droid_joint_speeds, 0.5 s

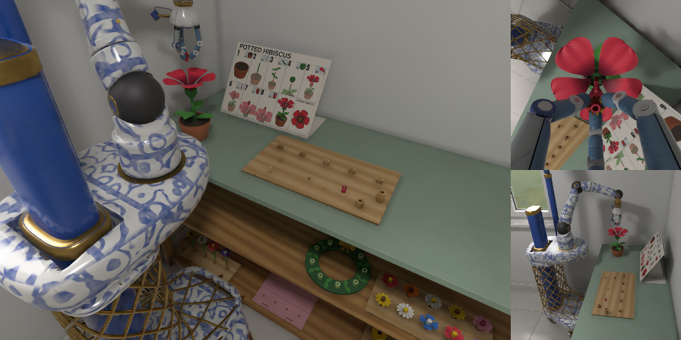R joints -75 38 -69 94 39 76 -5, 457 231 316, -4 4 -100, 100 7 -4, 15, tips 0 -16 146, 14 8 146, -13 7 146. Torso joints 582. Camera -336 -548 669, 67 43 -61, 54 -84 0

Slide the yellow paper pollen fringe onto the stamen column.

[0.03, 0.04, 0.06, 0.07, 0.04, -0.10, -0.04, 1.00, 0.000, 0.000, 0.000, 0.000, 0.000, 0.000, 0.000, 0.000, 0.000, 0.000]
